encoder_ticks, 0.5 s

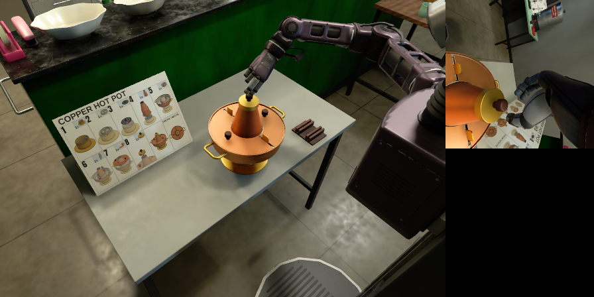R joints 83 40 -81 86 117 -61 -92, 544 -54 1099, 42 25 -87, -50 87 0, 34, tips 13 16 104, 20 63 105, 5 63 105, -8 34 55, -18 33 49. Torso joints 762. Base. Camera -7 513 1694, 51 -42 -75, -63 -78 0
2990,2503,1129,3026,3383,1351,1000,34,13,16,104,20,63,105,5,63,105,-8,34,55,-18,33,49,762,0,0,2048

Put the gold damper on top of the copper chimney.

3063,2583,1125,3235,3373,1370,1160,34,13,16,104,20,62,105,5,63,105,-8,34,55,-18,32,50,765,0,0,2048
